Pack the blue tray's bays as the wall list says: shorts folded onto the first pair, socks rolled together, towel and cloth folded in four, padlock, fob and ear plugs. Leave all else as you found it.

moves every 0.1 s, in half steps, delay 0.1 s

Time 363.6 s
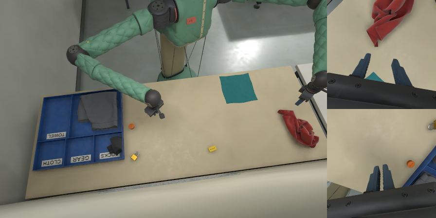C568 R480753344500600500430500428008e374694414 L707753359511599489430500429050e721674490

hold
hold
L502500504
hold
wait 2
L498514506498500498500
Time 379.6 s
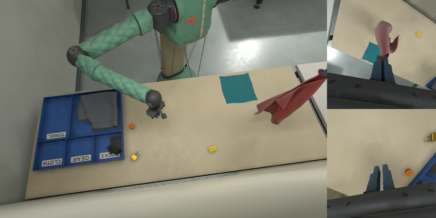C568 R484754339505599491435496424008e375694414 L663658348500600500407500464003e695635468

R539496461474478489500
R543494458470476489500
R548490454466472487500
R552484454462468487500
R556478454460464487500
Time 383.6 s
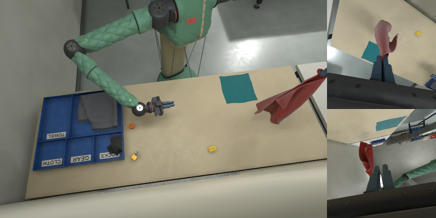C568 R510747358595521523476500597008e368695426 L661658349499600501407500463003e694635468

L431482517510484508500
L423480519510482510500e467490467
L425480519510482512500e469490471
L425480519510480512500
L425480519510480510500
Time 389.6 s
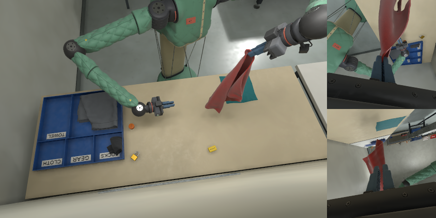C568 R510747358595521523476500597008e368695426 L581640362456587524451500413003e672623454

hold
hold
hold
hold
hold
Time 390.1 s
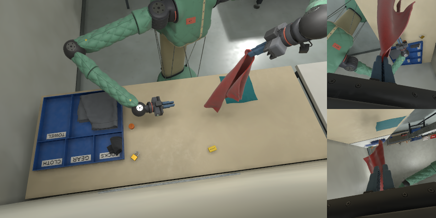C568 R510747358595521523476500597008e368695426 L581640362456587524451500413003e672623454

hold
hold
hold
hold
hold
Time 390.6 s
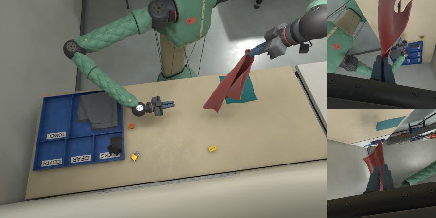C568 R510747358595521523476500597008e368695426 L581640362456587524451500413003e672623454

hold
hold
hold
hold
hold
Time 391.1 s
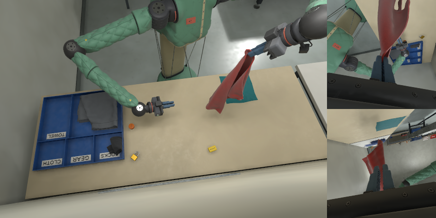C568 R510747358595521523476500597008e368695426 L581640362456587524451500413003e672623454

hold
hold
hold
hold
hold
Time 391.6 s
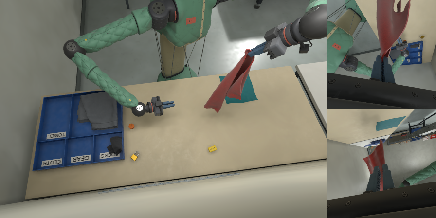C568 R510747358595521523476500597008e368695426 L581640362456587524451500413003e672623454

hold
hold
hold
hold
hold
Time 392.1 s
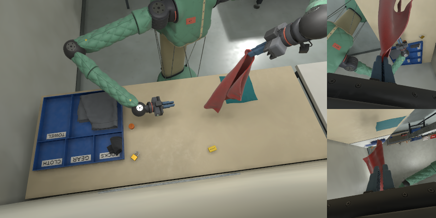C568 R510747358595521523476500597008e368695426 L581640362456587524451500413003e672623454

hold
hold
hold
hold
hold
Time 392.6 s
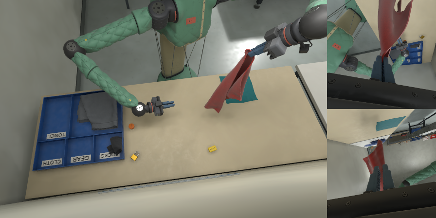C568 R510747358595521523476500597008e368695426 L581640362456587524451500413003e672623454

hold
hold
hold
hold
hold
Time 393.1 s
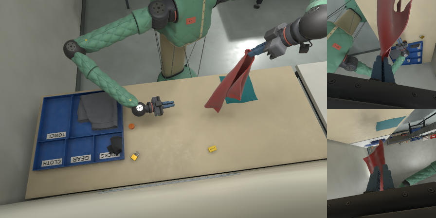C568 R510747358595521523476500597008e368695426 L581640362456587524451500413003e672623454

hold
hold
hold
hold
hold
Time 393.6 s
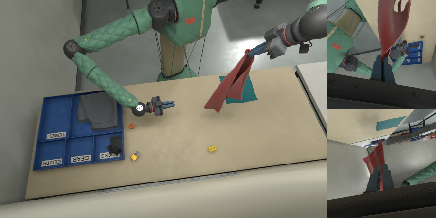C568 R510747358595521523476500597008e368695426 L581640362456587524451500413003e672623454

hold
hold
hold
R502498504500500500540 L498498506498506500500
R502498504500498500540 L496498506494514500500
R504498504500498500540 L494498506492522498500
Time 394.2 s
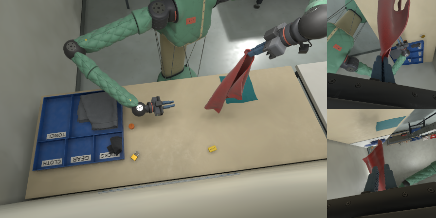C568 R510747358595521523476499597025e368695426 L580640363457587525448499415003e672623453

R504500504500498498530 L492498506490526498500
R504500506500496498500 L490498506488530498500
R506500506 L492496506488532498500e471504475
R506500506500496500500 L492498506488530498500
R506500506500496498500 L490498506488532496500
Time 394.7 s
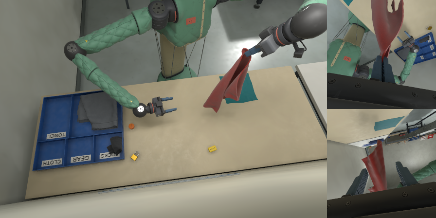C568 R511748358595520526474499596066e369696424 L578640363465590526427492432003e668624450

R506500506 L490498506488532498500
R504500506500498500500 L492498506488530498500
R504500506500496500500 L492498506488530498500
R506500506500496498500 L490496506488532498500
R506500506 L490498504488532498500e473504479
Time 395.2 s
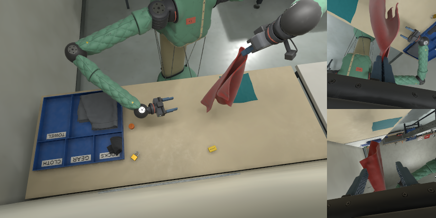C568 R512749359594519529470500596066e370697422 L575640363475594525411487457003e665625447

R504500506500498500500 L492498504488530498500
R504500506500496500500 L490496506488530498500
R506500506500496498500 L490498504488530498500
R506500506500496498500 L492498504488532498500
R506500506 L492498504488532498500e476490491
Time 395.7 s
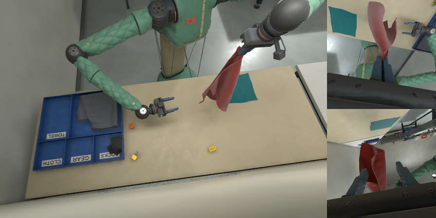C568 R513750360593517532468500595066e371697420 L572640364483596520402485486003e662625444

R506500506500498500500 L490496504488530498500e472474501
R504500506500496498500 L490494506488530496500e476484495
R504500506 L490496504486530499500e482502487
R504500504500498500500 L492498502488530498500e483510483
R506502504500496500500 L492498502488530498500e483512481
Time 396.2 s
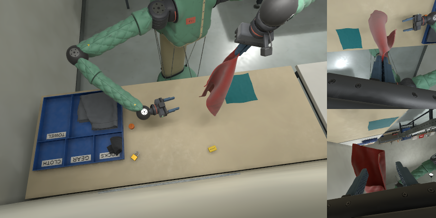C568 R514751361593516534465500594066e372698418 L569641364489599513402487517003e660621446

R506500504500496498500 L490498502488532498500e485510483
R506500506 L490498504488532498500
R504500506500496500500 L488496504488530498500
R504500508 L488496504488530498500
R504500506500498498500 L490498504488530498500
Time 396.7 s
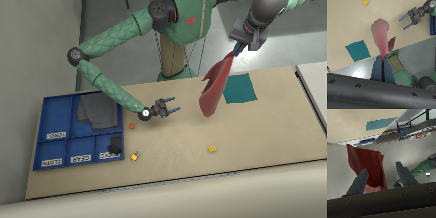C568 R516752361591515538462500592066e373699416 L566641363494600504412493546003e659622444

R504500506500498498500 L492498504490528498500
R504500504500496500500 L492496504492524498500
R504498504 L494496502492518500500e488504488
L496496502494512500500
hold
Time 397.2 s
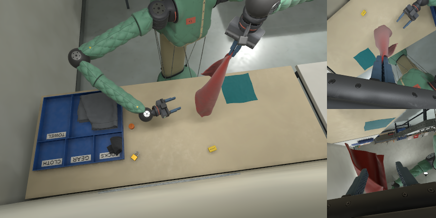C568 R516753362591514540460500592066e374699415 L564641363495600497424498565003e659623444

L500498506
L500498506500502500500
R502498502
L502496504
hold
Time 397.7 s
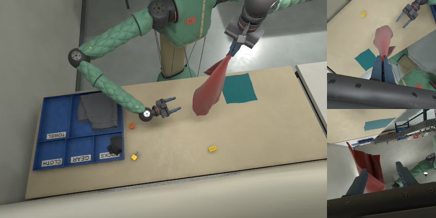C568 R516753362591515540460500592066e374699414 L563641363495600497425499566003e659623444

hold
hold
hold
hold
hold
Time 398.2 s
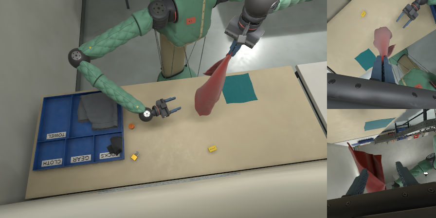C568 R516753362591515540460500592066e374699414 L563641363495600497425499566003e659623444

hold
hold
hold
hold
hold
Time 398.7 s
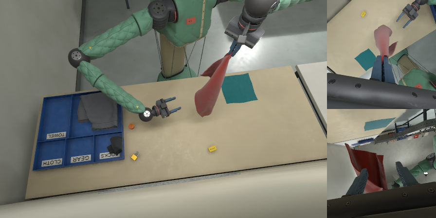C568 R516753362591515540460500592066e374699414 L563641363495600497425499566003e659623444

hold
hold
hold
hold
hold
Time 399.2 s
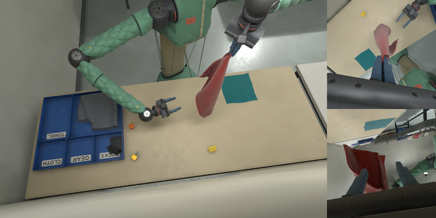C568 R516753362591515540460500592066e374699414 L563641363495600497425499566003e659623444

hold
hold
hold
hold
hold
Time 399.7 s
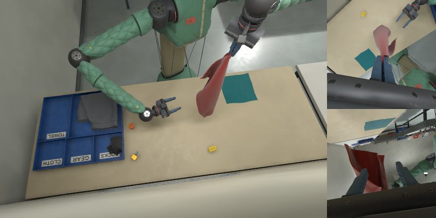C568 R516753362591515540460500592066e374699414 L563641363495600497425499566003e659623444

hold
hold
hold
hold
hold
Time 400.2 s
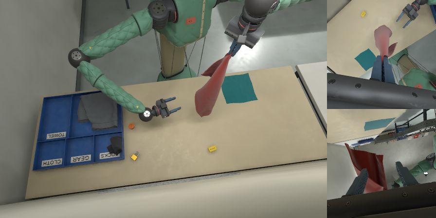C568 R516753362591515540460500592066e374699414 L563641363495600497425499566003e659623444

hold
hold
hold
hold
hold
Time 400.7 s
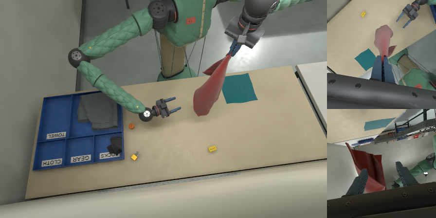C568 R516753362591515540460500592066e374699414 L563641363495600497425499566003e659623444

hold
hold
hold
hold
hold
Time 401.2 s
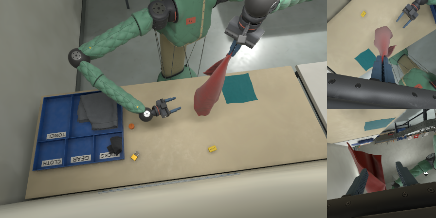C568 R516753362591515540460500592066e374699414 L563641363495600497425499566003e659623444

hold
hold
hold
hold
hold
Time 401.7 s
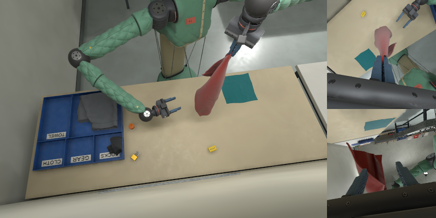C568 R516753362591515540460500592066e374699414 L563641363495600497425499566003e659623444

hold
hold
hold
hold
hold
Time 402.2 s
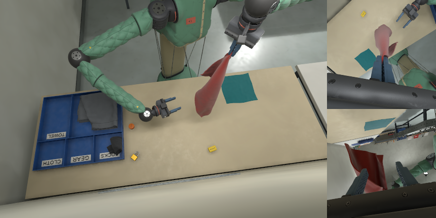C568 R516753362591515540460500592066e374699414 L563641363495600497425499566003e659623444

hold
hold
hold
hold
hold
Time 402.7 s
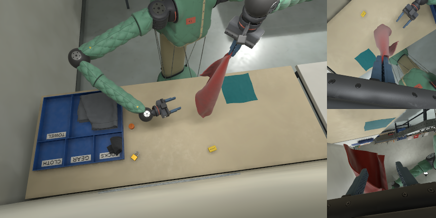C568 R516753362591515540460500592066e374699414 L563641363495600497425499566003e659623444

hold
hold
hold
hold
hold
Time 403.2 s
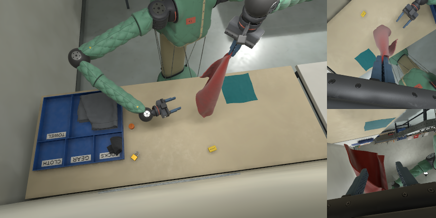C568 R516753362591515540460500592066e374699414 L563641363495600497425499566003e659623444

hold
hold
hold
hold
hold
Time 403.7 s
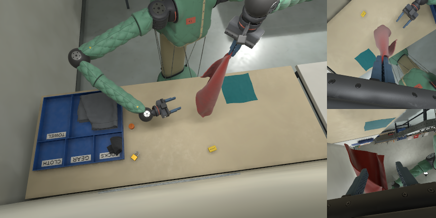C568 R516753362591515540460500592066e374699414 L563641363495600497425499566003e659623444

hold
hold
hold
hold
hold
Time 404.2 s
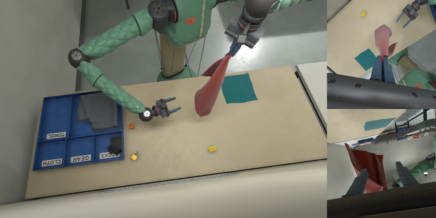C568 R516753362591515540460500592066e374699414 L563641363495600497425499566003e659623444

hold
hold
hold
hold
hold
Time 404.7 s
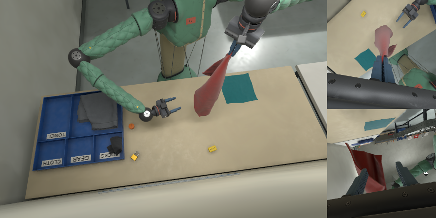C568 R516753362591515540460500592066e374699414 L563641363495600497425499566003e659623444

hold
hold
hold
hold
hold
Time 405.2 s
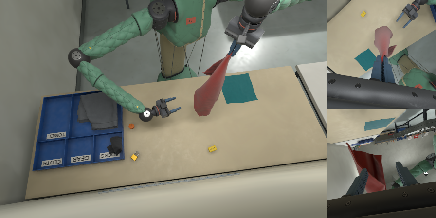C568 R516753362591515540460500592066e374699414 L563641363495600497425499566003e659623444

hold
hold
hold
hold
hold
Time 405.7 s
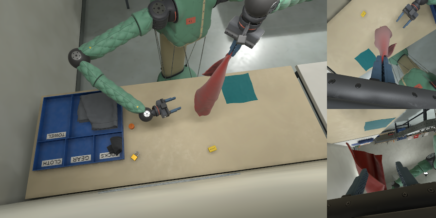C568 R516753362591515540460500592066e374699414 L563641363495600497425499566003e659623444

hold
hold
hold
hold
hold
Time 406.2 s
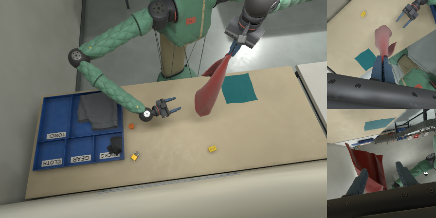C568 R516753362591515540460500592066e374699414 L563641363495600497425499566003e659623444

hold
hold
hold
hold
hold
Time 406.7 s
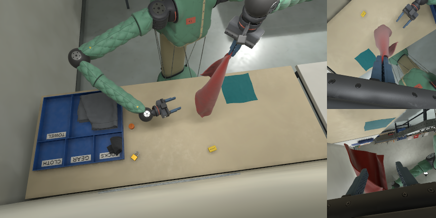C568 R516753362591515540460500592066e374699414 L563641363495600497425499566003e659623444

hold
hold
hold
hold
hold
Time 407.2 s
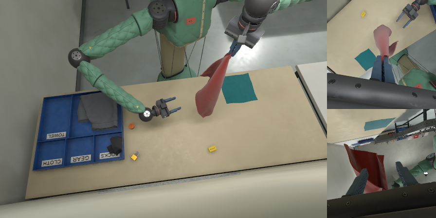C568 R516753362591515540460500592066e374699414 L563641363495600497425499566003e659623444

hold
hold
hold
R513494514500502500490
R525490525500506500500
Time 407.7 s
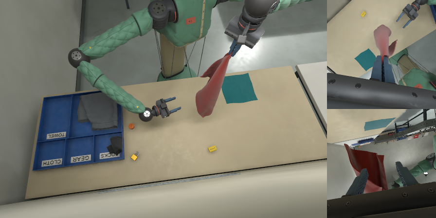C568 R517753362591515539460500592066e374699414 L563641363495600497425499566003e659623444

R537486535500510500500
R549486540500512500500 L502496506
R555486540500512500500
R555488538500512500500e511502480
R555490534500514500500e515502477
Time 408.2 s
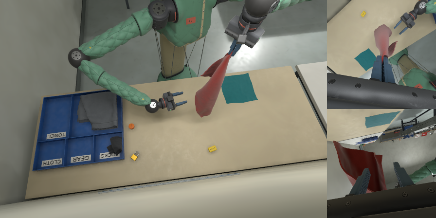C568 R529750371594514531469500595056e374700415 L564641364495600497425499566003e659623444

R557490528500514500500e519506473
R559494522500512500500
R561496518498512500500
R563496518500510500500
R565496514500510500500
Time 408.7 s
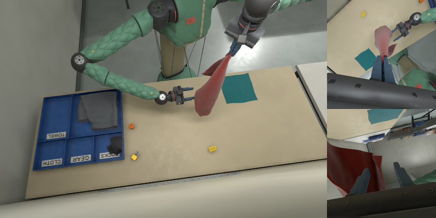C568 R545749377597514519480500598056e379701408 L564641363495600497425499566003e659623444

R567498514500508500500
R564500512500508500500
R558500510498508500500e544520454
R550500510500506500500
R538498507500506500500
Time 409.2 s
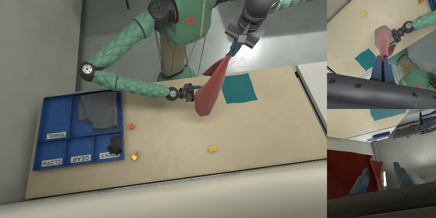C568 R562750379598514512488500599056e389706397 L564641363495600497425499566003e659623444

R528500505
R514498505
R504498504
hold
hold
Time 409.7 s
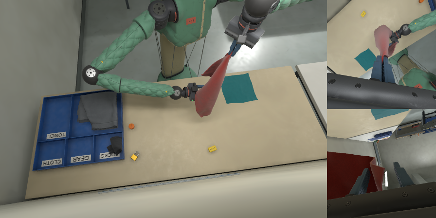C568 R567750380598514510490500599056e393709393 L563641363495600497425499566003e659623444

hold
hold
hold
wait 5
R500496504500500500460
R500496504500500500460
